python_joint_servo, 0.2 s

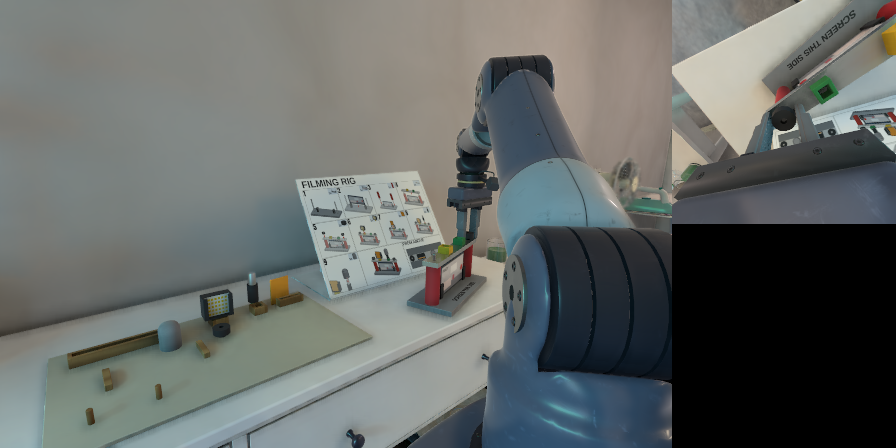R joints 48 62 36 0 82 137, 492 -472 1038, 1 0 -100, 9 100 0, 33. Torso joints 584. Base. Camera -45 331 1263, 79 -58 -21, -59 -80 -1
arm.servo_j([0.832, 1.085, 0.622, 0.006, 1.424, 2.395])
arm.gripper.move(0.033)
torso.move(0.584)
base.move(0.000, 0.000, 0.000)

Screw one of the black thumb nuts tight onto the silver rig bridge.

arm.servo_j([0.832, 1.083, 0.620, 0.006, 1.426, 2.414])
arm.gripper.move(0.044)
